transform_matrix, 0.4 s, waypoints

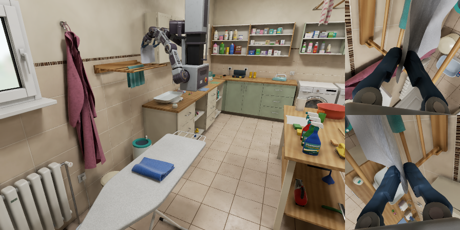R 496 -91 1629, 67 0 -75, 75 0 67, 3. L 496 92 1630, 67 0 -74, -74 0 -67, 3. Base. Camera -715 1663 1664, 47 -81 -35, -87 -49 -1
right matrix: -0.003 0.745 0.667 0.496 1.000 0.002 0.002 -0.091 0.000 0.667 -0.745 1.629; gripper: 0.003
left matrix: -0.001 -0.745 0.667 0.496 -1.000 0.003 0.001 0.092 -0.003 -0.667 -0.745 1.630; gripper: 0.003
base: 0.000 0.000 0.000

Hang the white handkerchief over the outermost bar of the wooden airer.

right matrix: -0.035 0.699 0.715 0.493 0.999 0.022 0.027 -0.091 0.003 0.715 -0.699 1.504; gripper: 0.006
left matrix: 0.037 -0.699 0.715 0.487 -0.999 -0.025 0.027 0.091 0.000 -0.715 -0.699 1.503; gripper: 0.006
base: 0.000 0.000 0.001
